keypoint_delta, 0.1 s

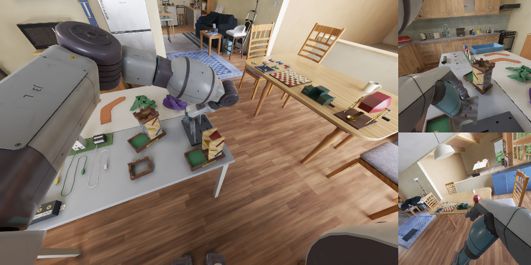R 570 124 255, -37 61 70, 90 5 43, 119, tips 21 -14 152, 30 130 154, 6 130 155. L -41 493 552, -21 89 40, 91 4 40, 1, tips 22 -47 153, 30 -67 155, 6 -69 154. Base. Head -4 48. Camera 731, 0 75 67, 100 0 0

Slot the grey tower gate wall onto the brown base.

R500500500 L523496450495502496503502499t502482494i499511495m500505498 B500500500
